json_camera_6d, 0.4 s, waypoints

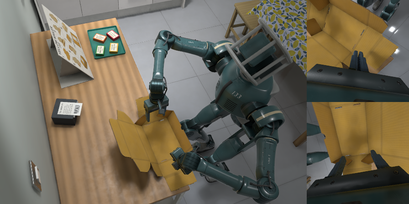R 12 70 1375, -2 67 74, -88 33 -33, 76. L 105 270 1278, -20 18 96, 58 81 -4, 4. Base. Camera 2120, 6 -55 -83
{"right": {"position": [0.012, 0.070, 1.375], "rotation": [0.467, 0.666, -0.582, -0.884, 0.334, -0.328], "gripper": 0.076}, "left": {"position": [0.105, 0.270, 1.278], "rotation": [0.791, -0.550, 0.269, 0.579, 0.815, -0.036], "gripper": 0.004}, "base": [0.000, 0.000, 0.000]}

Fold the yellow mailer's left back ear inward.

{"right": {"position": [0.007, 0.125, 1.443], "rotation": [0.453, 0.671, -0.586, -0.891, 0.324, -0.318], "gripper": 0.080}, "left": {"position": [0.067, 0.352, 1.286], "rotation": [0.683, -0.707, 0.183, 0.651, 0.703, 0.285], "gripper": 0.000}, "base": [0.000, 0.000, 0.000]}
